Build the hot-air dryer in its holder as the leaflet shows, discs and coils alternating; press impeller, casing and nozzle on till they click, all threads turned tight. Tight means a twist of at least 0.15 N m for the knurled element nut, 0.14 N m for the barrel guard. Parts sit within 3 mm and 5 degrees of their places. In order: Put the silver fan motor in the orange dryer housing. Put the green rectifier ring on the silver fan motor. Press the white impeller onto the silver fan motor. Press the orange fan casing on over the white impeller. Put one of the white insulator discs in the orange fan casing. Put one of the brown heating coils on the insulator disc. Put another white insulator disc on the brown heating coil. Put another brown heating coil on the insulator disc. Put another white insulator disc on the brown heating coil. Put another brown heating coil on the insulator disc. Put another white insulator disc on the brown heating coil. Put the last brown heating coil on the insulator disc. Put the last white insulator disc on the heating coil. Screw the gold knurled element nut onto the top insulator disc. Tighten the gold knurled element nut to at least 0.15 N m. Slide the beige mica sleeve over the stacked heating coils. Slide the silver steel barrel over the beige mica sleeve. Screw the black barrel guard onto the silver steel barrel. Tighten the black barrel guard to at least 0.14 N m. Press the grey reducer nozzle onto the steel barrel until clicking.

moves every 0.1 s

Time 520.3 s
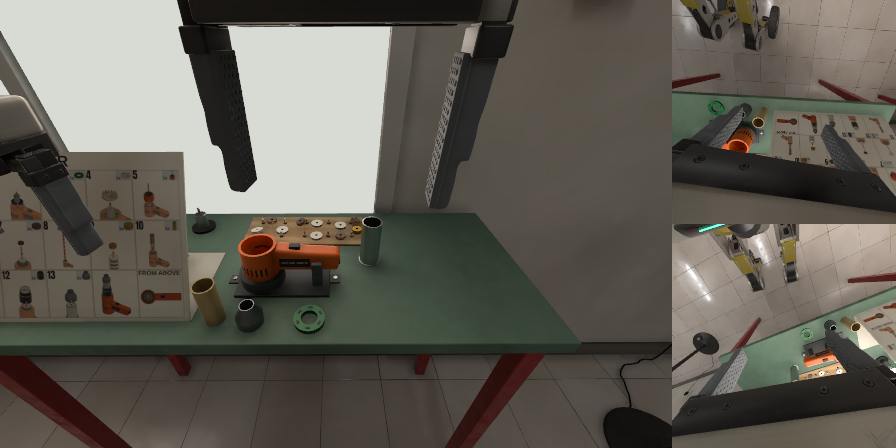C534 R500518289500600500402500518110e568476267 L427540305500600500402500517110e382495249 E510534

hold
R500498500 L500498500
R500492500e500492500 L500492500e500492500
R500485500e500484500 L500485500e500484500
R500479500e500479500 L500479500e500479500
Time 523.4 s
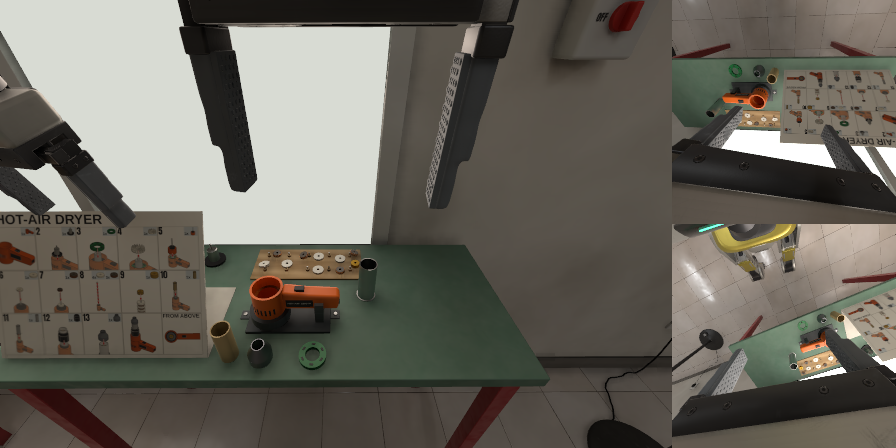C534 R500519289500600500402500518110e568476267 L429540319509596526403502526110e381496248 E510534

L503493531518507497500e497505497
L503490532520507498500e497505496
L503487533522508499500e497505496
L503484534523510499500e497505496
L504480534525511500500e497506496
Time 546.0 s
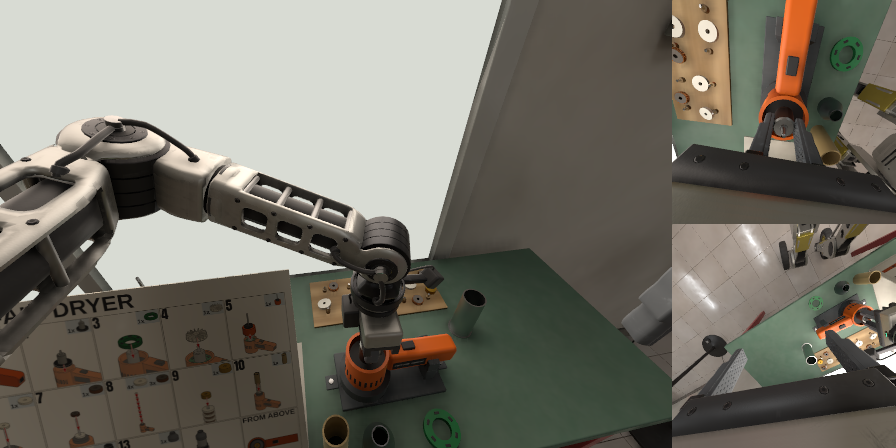C537 R574548277500600500402500517110e627514231 L514607308500600500508500400027e446530316 E509537

hold
hold
L500501500500500500515
Le501498500
L500500500
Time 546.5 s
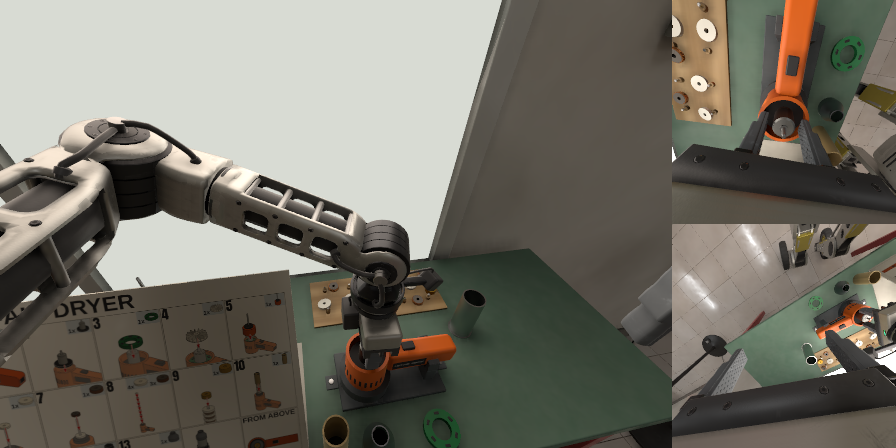C537 R574549277500600500402500517110e627514232 L514608308500600500508500400042e446530316 E509537

hold
hold
hold
R492509503500501500460 L500483500
R484520505500502500460 L499465500
R479533507500503500460 L496454501
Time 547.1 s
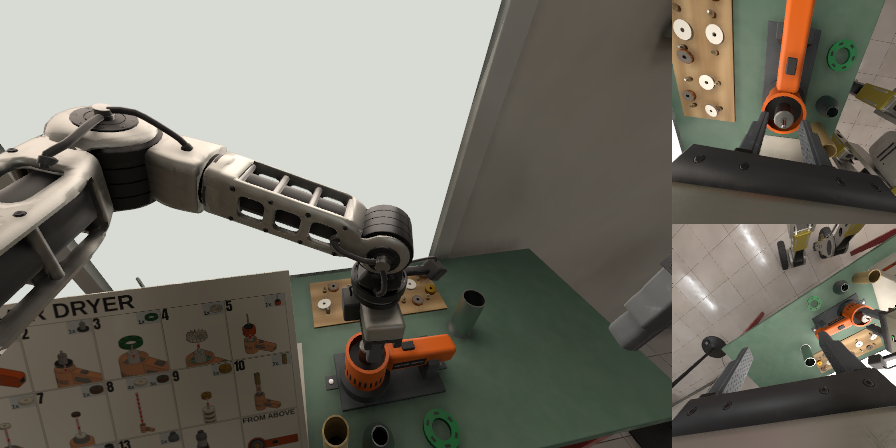C537 R571553278500600500402500519077e626514234 L514600308500600501508500400042e445526315 E509537

R478544507500503500490e496501520 L493450502
R479549507500503500500e495503523 L487449505
R480549507500503500500e493505527 L479451507
R480549507500503500500e491506530 L471456509
R480550506501503501500 L465462511
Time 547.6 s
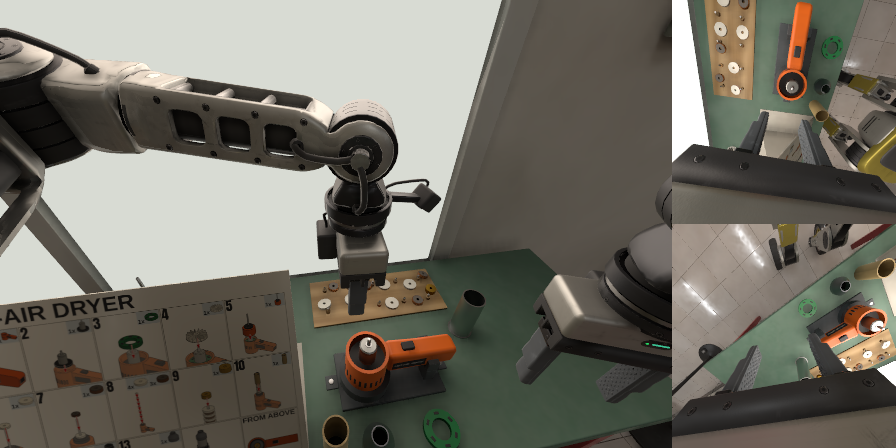C537 R560579282501600499403501525067e622515249 L505574311500600501508501400042e432512312 E509537

R480550506501503501500 L460468513
R480550507501503500500 L456473514
R481550507501503500500 L453479515e459495481
R482550506 L451483516
R483550506500503500500e480525529 L450486516
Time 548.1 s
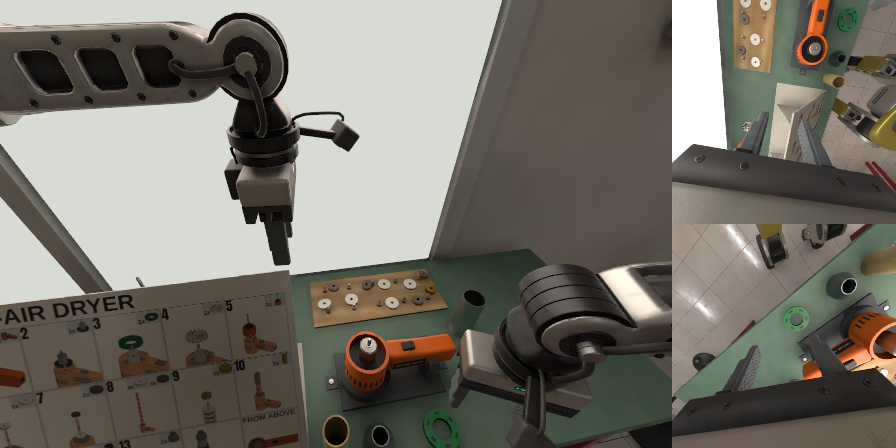C537 R549606285500600500404500529067e614526267 L480560319501600500508500400042e410510303 E509537

R484549506500503500500 L449488516
R489542505501503501500 L449491516
R493532502501503501500 L452495515
R497517501 L462503512
R499505501 L474510508
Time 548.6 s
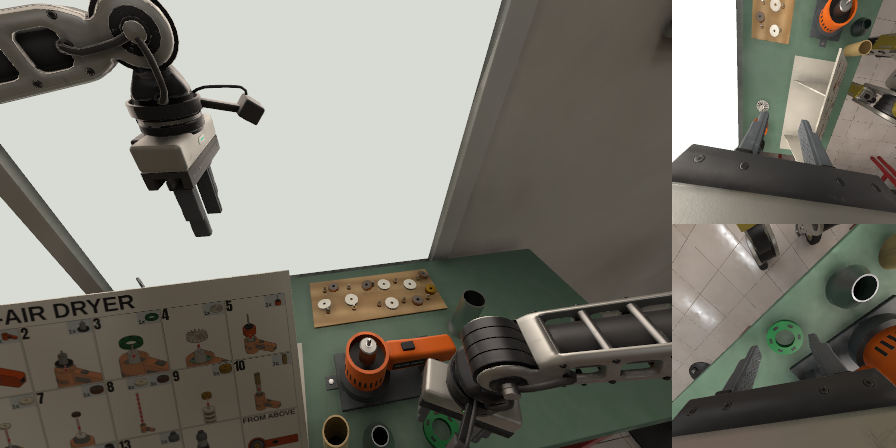C537 R544626287500600500406500534067e607538275 L455556328501600500508500400042e393515292 E509537

L486509505
hold
hold
hold
R500511500
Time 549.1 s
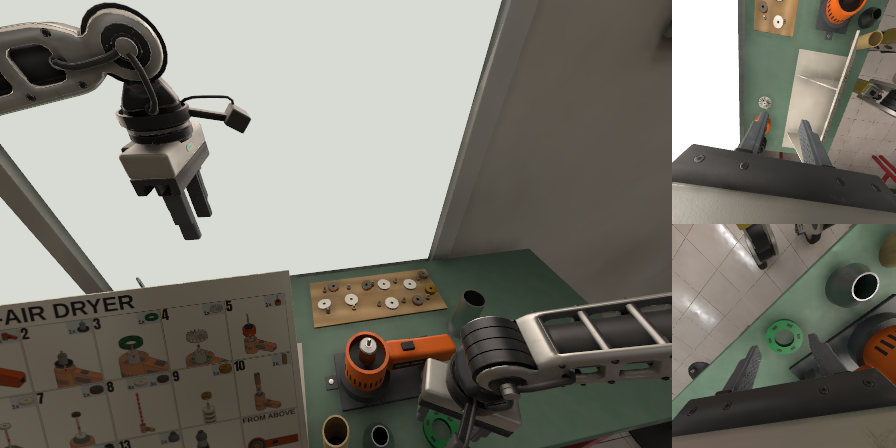C537 R544626287500600500406500534067e607538275 L451559329500600500508500400042e391517290 E509537

R499521499
R499517499
R500507500
hold
R500501500
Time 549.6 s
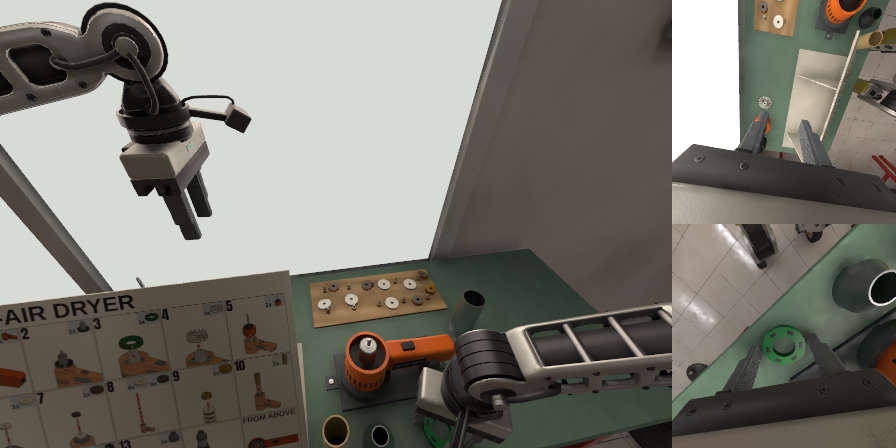C537 R543632287500600500406500534067e606542276 L451559329500600500508500400042e392517290 E509537

R500501500500500500496
hold
R500500500500500500496
hold
R500500500500500500496
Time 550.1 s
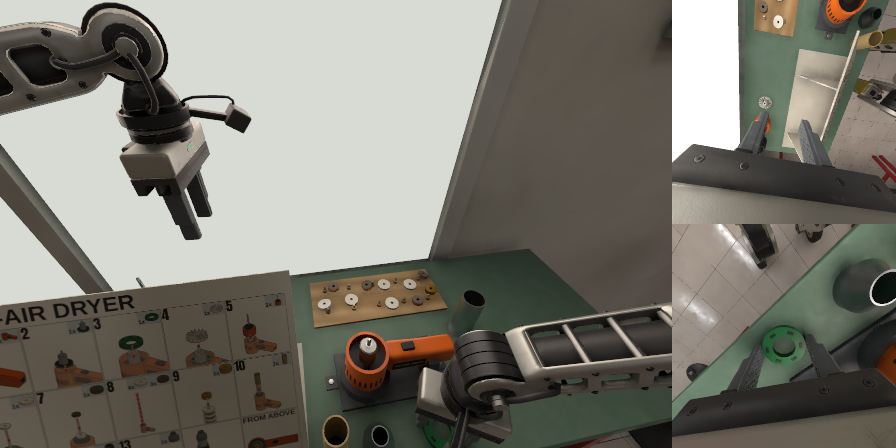C537 R543633287500600500406500534059e605542276 L451559329500600500508500400042e392517290 E509537

hold
R500500500500500500496
hold
R500500500500500500496
hold
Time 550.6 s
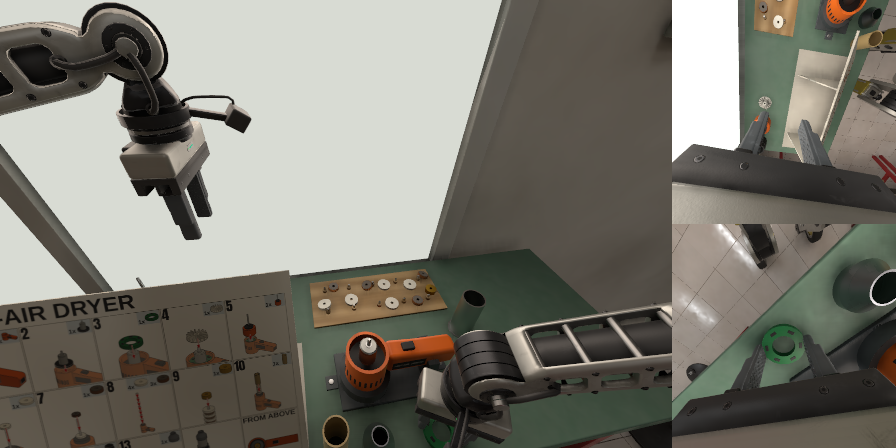C537 R543633287500600500406500534052e605542276 L451559329500600500508500400042e392517290 E509537

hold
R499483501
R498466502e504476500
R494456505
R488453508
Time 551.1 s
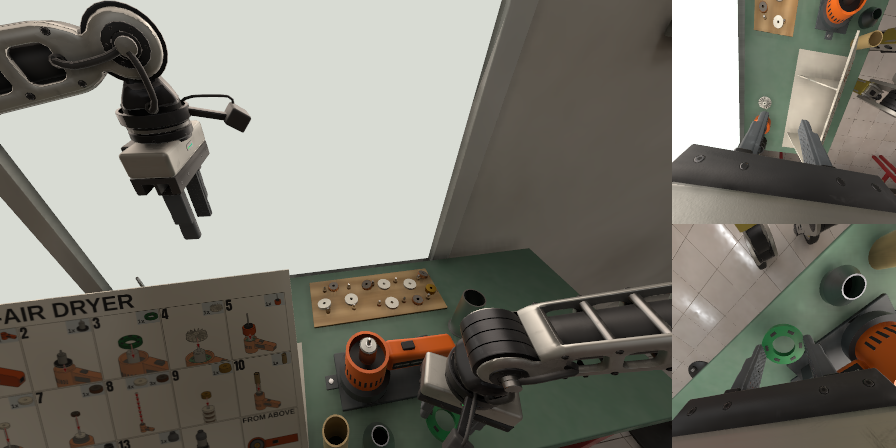C537 R542620289500600501406499534052e606534276 L451558329500600500508500400042e392516290 E509537

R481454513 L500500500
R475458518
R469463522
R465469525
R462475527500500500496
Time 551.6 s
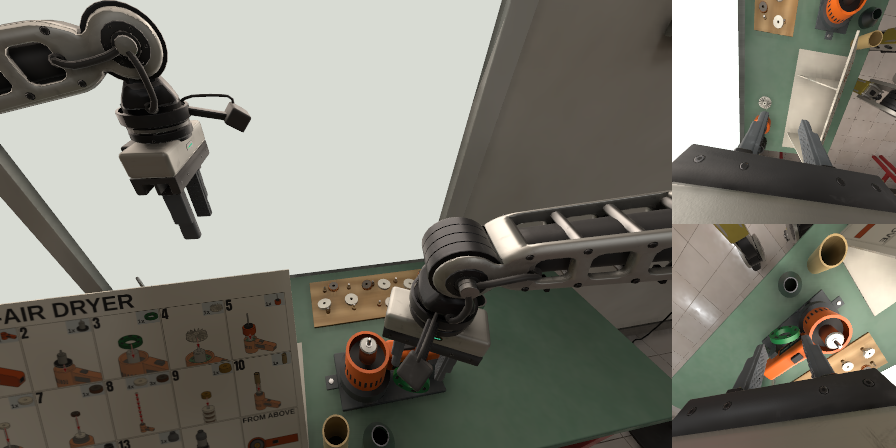C537 R528598299500600500406500534049e596523284 L451558329500600500508500400042e392516290 E509537

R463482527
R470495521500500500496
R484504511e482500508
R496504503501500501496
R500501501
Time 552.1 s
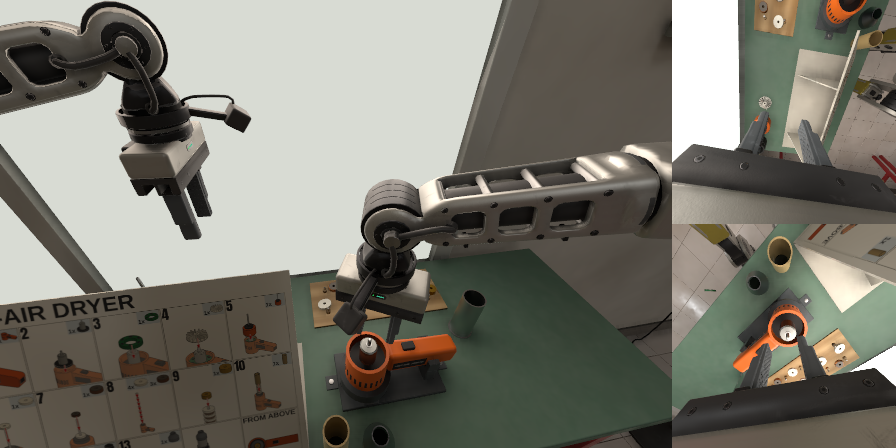C537 R515595308500600500406500534037e583522290 L451559329500600500508500400042e392516290 E509537

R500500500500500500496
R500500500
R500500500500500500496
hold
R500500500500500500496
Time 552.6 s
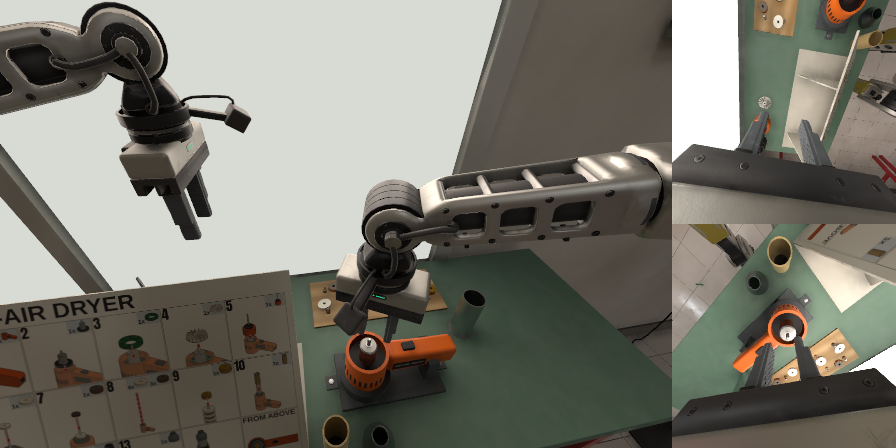C537 R515595308500600500406500534029e583522290 L451559329500600500508500400042e391517290 E509537

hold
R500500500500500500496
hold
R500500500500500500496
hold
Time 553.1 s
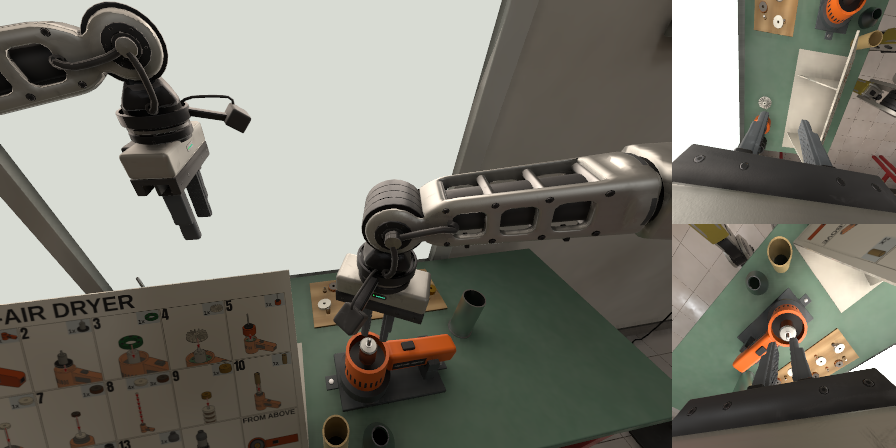C537 R515595308500600500406500534017e583522290 L451559329500600500508500400042e392517290 E509537

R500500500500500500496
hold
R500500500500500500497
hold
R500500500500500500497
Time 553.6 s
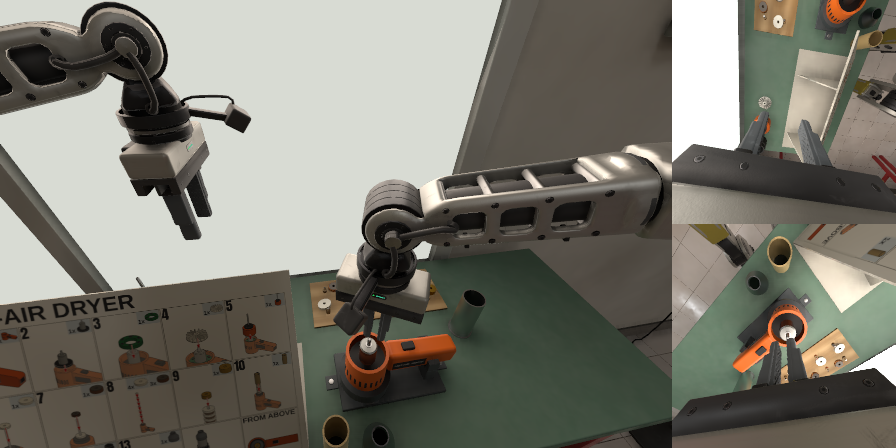C537 R515595308500600500406500534010e583522290 L451559329500600500508500400042e392517290 E509537

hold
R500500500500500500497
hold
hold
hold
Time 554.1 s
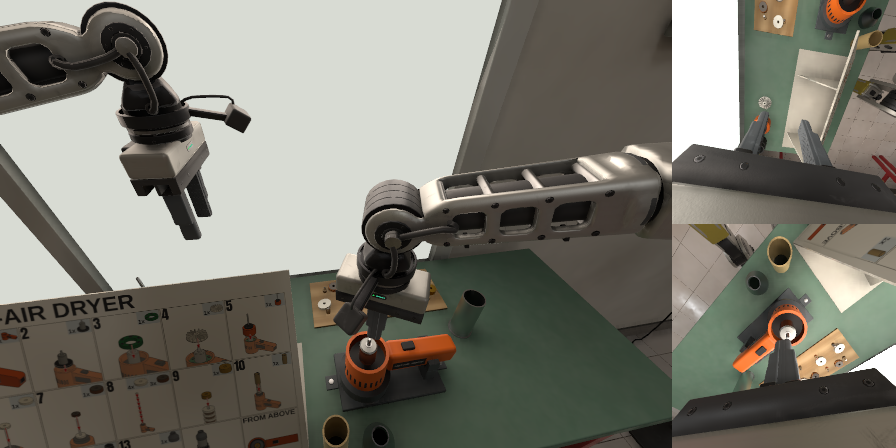C537 R515595308500600500406500534000e583522290 L451559329500600500508500400042e392517290 E509537

hold
R505486500 L502489496
R512473499500501500540 L506477490
R525470499500506500540 L511472481
R536473499500511500540 L515474473
